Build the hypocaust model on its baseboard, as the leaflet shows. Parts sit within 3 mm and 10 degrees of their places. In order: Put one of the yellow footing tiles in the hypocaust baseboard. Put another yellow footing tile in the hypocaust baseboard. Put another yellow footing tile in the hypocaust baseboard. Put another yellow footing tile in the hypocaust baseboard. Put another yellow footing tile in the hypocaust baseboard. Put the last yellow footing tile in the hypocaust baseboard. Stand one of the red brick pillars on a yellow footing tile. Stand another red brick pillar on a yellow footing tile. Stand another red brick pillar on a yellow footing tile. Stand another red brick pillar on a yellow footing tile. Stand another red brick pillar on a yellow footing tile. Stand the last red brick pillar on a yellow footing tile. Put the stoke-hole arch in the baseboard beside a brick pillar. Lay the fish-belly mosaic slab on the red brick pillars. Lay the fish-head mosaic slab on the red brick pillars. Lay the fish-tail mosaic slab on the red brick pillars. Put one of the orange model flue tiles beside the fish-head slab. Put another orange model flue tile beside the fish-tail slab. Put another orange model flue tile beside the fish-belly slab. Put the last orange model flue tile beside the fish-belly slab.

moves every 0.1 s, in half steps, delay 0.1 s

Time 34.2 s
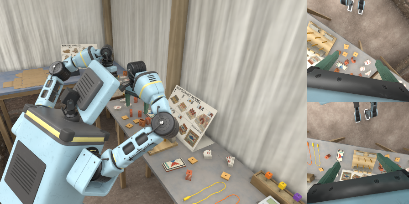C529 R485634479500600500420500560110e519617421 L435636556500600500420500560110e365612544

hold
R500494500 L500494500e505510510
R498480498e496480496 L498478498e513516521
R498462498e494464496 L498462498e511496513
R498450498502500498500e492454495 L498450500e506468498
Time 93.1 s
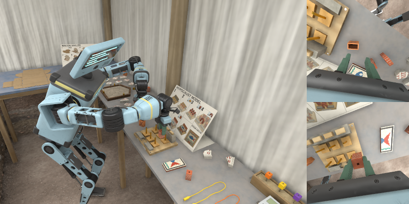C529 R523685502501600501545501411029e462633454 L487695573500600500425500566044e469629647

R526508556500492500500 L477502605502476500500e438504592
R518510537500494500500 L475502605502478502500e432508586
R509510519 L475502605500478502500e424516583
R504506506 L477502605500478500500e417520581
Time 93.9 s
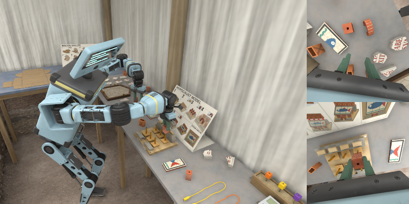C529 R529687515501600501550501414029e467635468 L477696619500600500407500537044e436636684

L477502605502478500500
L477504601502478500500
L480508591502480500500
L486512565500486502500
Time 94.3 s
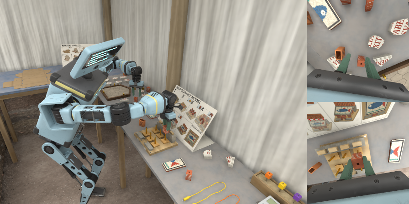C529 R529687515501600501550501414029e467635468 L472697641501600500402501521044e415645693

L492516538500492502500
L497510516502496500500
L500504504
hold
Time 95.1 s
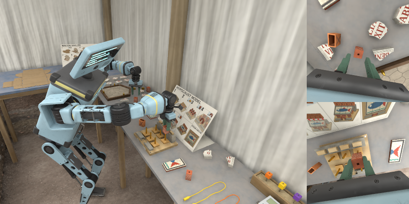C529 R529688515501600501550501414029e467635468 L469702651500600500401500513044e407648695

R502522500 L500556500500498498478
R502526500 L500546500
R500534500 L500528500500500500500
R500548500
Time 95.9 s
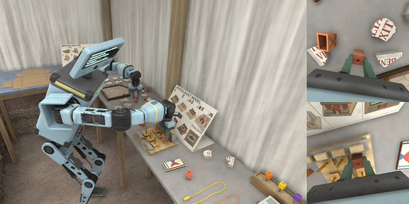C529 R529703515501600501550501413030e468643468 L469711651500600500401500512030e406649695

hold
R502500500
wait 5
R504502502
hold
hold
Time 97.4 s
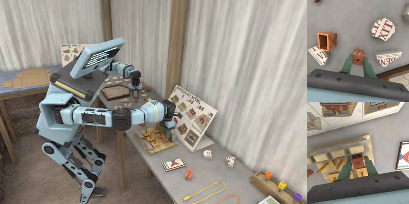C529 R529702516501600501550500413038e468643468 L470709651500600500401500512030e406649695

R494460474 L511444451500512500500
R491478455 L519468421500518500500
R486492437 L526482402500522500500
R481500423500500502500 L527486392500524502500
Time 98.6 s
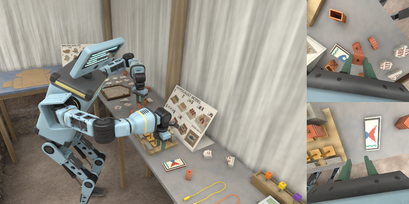C529 R519695475501600500550500414038e452638436 L483692594500600501416500554030e456629666

R481502427 L525486393498524500500e554484403
R484502437 L525486393498524500500e546486403
R489502455 L525486391498524500500e541490398
R494500472 L527486392498524500500
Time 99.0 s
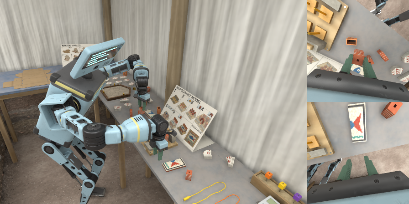C529 R515695459501600501550500414038e444639427 L488690571500600501426499567030e469626644

R497502488 L527488394500524500500
R498500496 L527488394500524498500
L525490397498522498500
L522494405498520500500
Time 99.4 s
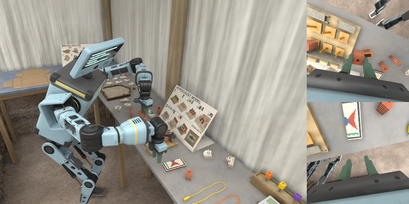C529 R514695455501600500550500414038e442639425 L494687547499600501440499580030e475626621

L517504431500516500500
L511512459500510498500
L505510484
hold
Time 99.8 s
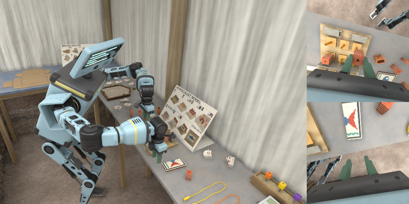C529 R514695455501600500550500414038e442639425 L498687532500600501450499586030e476628605

hold
hold
hold
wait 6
L502510498
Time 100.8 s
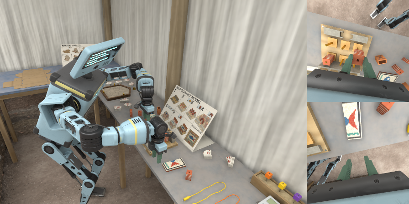C529 R514695455501600500550500414038e442639425 L498688531500600500450500586030e476629605

L502520498
L500526498
L500528500
R498500500 L500544500e502514500
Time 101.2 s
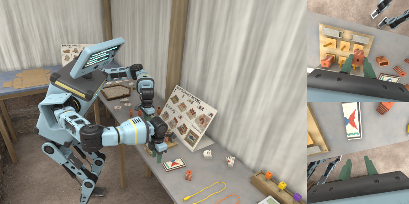C529 R514695455501600500550500414038e442639425 L498692531500600500450500586030e476630605

L500560500
L500552500
L500534500500500500510
L500514500498500500508
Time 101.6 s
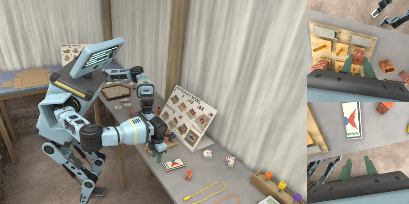C529 R514695455501600500550500414038e442639425 L498702531500600501450500586030e477635604

hold
L500500500500500500500
hold
hold
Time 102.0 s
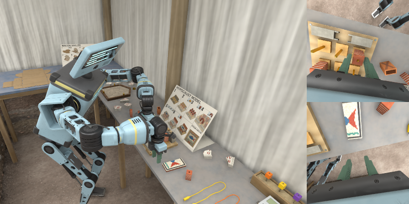C529 R514695455501600500550500414038e442639425 L498704531500600500450500586038e477636604

hold
R490496501 L500490500
R478492505 L500478500
R459484509 L500462500
R447480513 L500452500
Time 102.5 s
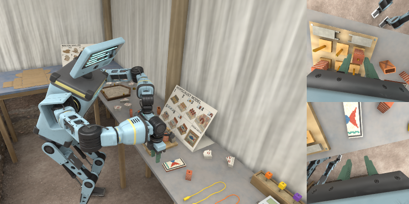C529 R512694456501600500550500414038e441639424 L498701531500600500450500586038e477635604

R453482511 L500456500
R469490508500500502500 L498470500
R486496505 L500486500
R496500502
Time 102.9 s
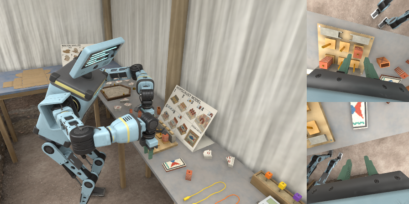C529 R502691458501600500550500414038e435638420 L498693531500600500450500586038e477631605

hold
hold
B500501501
B498503507
B496507519
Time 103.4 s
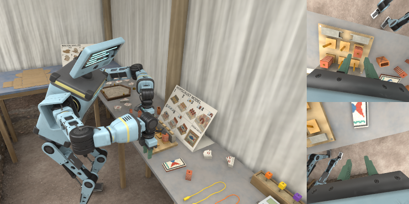C529 R502691458500600500550500414038e435638420 L498692531500600500450500586038e476631605

B493512533
B491518546
B488522557
B486525565
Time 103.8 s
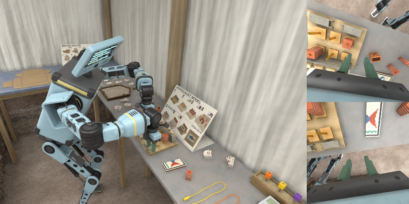C529 R507691475500600500558500418038e444638430 L497692547500600500442500581038e469631619

B485527571
B484528574
B483528575
B484527573
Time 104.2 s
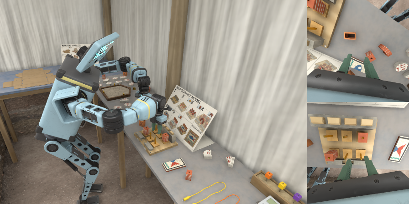C529 R514691516500600500574500432038e462638459 L489692585500600500426500568038e446631649

B485525568
B487523560
B489519551
B492515540
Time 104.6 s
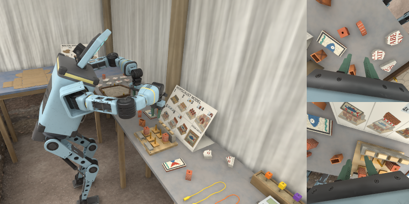C529 R512691557500600500586500449038e472638490 L473692619500600500414500551038e419631673

B495510527
B498505513
B500502507
B503505514
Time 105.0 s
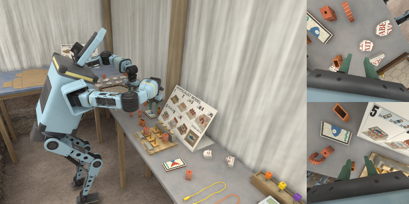C529 R508691574500600500590500457038e475638504 L464692632500600500410500543038e405631681

B505511528
B508517542
B510521554
B511525563
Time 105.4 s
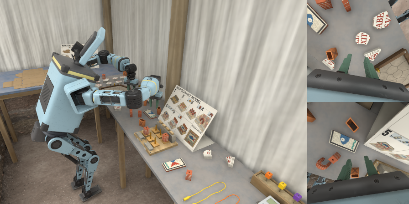C529 R508691590500600500593500464038e480638518 L460692644500600500407500536038e397631689

B511527570
B512529574
B512529575
L500500500 B512529574
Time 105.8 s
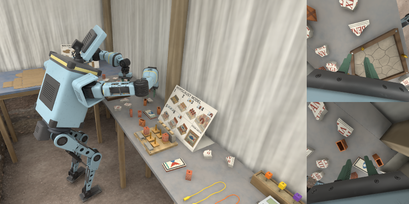C529 R501691634500600500599500483038e488638558 L442692678500600500401500516038e372631708

B512527570
B511525564
B509521555
B507517544
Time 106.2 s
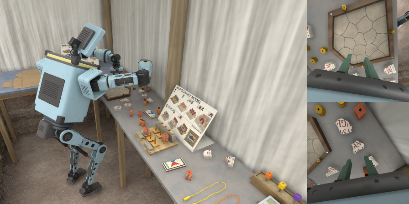C529 R484691677500600500600500505038e487638600 L417692708500600500400500495038e342631723

B505512532
B503507519
hold
hold
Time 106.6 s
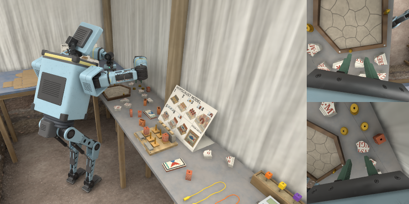C529 R472691697500600500599500515038e483638620 L402692720500600500401500485038e326631727

hold
hold
hold
hold
